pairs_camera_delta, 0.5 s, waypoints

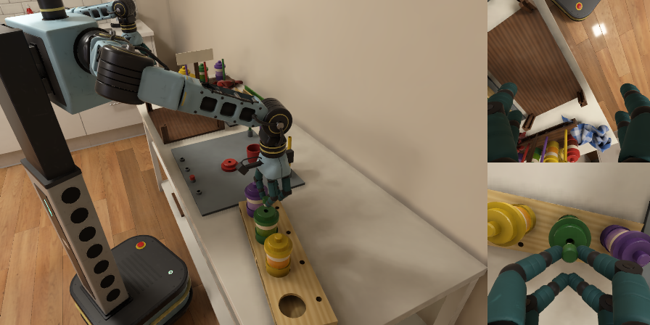R 72 86 834, 4 83 55, -42 -49 77, 12, tips 19 -13 130, 19 15 130, -19 4 130, -19 -6 130. L -448 -417 1407, 5 80 59, -100 -1 9, 112, tips 19 66 131, 19 -66 131, -19 -66 131, -19 66 131. Base. Camera 707, -5 -83 -55

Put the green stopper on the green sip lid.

R: position x=+1 y=+15 z=+11 grip=-12 thumb thumb_x=+0 thumb_y=+14 thumb_z=-6 index index_x=+0 index_y=-22 index_z=-10 middle middle_x=+0 middle_y=-20 middle_z=-12 ring ring_x=+0 ring_y=+20 ring_z=-12 | L: position x=+0 y=+0 z=+0 | base forward=+0 left=+0 turn_left=+0.0
